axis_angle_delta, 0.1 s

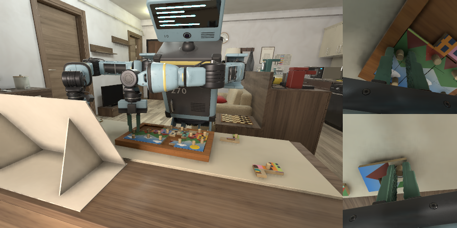R 474 -429 40, 0 0 -100, 99 11 0, 11. L 463 -157 52, 0 0 -100, -34 94 0, 21. Base. Camera 1049 166 296, -93 -26 -26, -27 96 2

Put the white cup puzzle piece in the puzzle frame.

right position: -0.1 0.7 3.0; rotation: -0.01 -0.12 0.99 3.0; gripper: 0.0
left position: 0.2 0.9 1.8
base: 0.0 0.0 0.0
